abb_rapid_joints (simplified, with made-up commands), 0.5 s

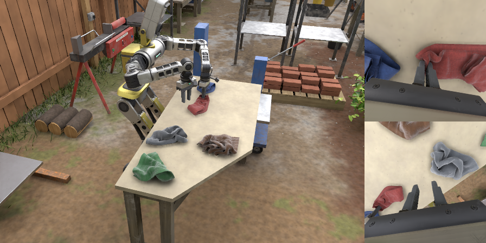R joints 115 67 -99 99 -78 102 -119, 420 -353 980, 0 0 -100, -48 -88 0, 30. L joints 84 28 -98 99 85 -76 67, 426 64 782, -1 -8 -100, -8 -99 8, 5. Torso joints 320. Base. Camera 831 -1738 1803, -25 79 -56, 95 30 1
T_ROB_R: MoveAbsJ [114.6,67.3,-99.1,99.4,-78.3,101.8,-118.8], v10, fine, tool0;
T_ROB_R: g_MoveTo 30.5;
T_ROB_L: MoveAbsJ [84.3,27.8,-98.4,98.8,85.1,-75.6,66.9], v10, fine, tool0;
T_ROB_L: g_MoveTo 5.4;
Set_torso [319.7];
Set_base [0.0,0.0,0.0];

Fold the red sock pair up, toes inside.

T_ROB_R: MoveAbsJ [116.3,67.1,-101.3,99.3,-77.7,101.1,-119.0], v20, fine, tool0;
T_ROB_L: MoveAbsJ [90.0,20.2,-97.9,95.1,89.6,-82.1,71.0], v100, fine, tool0;
T_ROB_L: g_MoveTo 4.2;
